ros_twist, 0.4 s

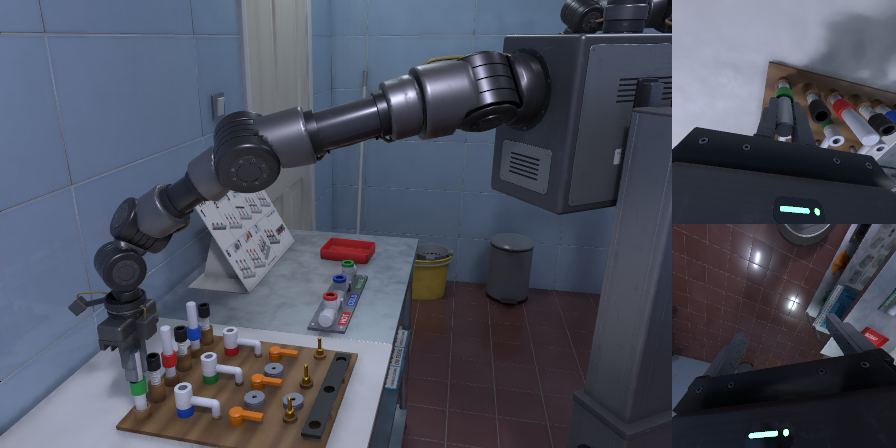R 445 -281 450, 0 0 -100, 0 100 0, 110. L 264 825 112, 0 0 -100, 82 -57 0, 19. Camera -646 788 682, 88 -35 -33, -37 -93 -1

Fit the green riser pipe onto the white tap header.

right_twist: {linear: {x: 0.000, y: 0.000, z: 0.000}, angular: {x: 0.00, y: 0.00, z: 0.00}}
right_gripper: {position: 0.110}
left_twist: {linear: {x: 0.019, y: -0.028, z: 0.175}, angular: {x: 0.00, y: 0.00, z: 0.00}}
left_gripper: {position: 0.000}
